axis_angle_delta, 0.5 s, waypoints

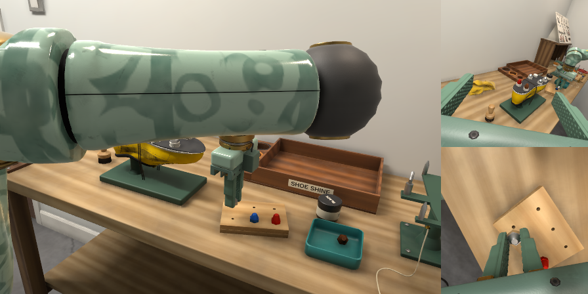R 507 -244 829, 2 0 -100, 100 9 2, 17. L 349 336 1055, 75 -65 -7, -65 -76 -1, 110. Base. Camera -1 -551 1189, 76 52 -38, 57 -82 3

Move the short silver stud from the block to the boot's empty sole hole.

right position: 2.8 7.3 10.1; rotation: 0.00 0.00 1.00 39.3; gripper: 0.0
left position: 0.0 0.0 0.0
base: 0.0 0.0 0.0
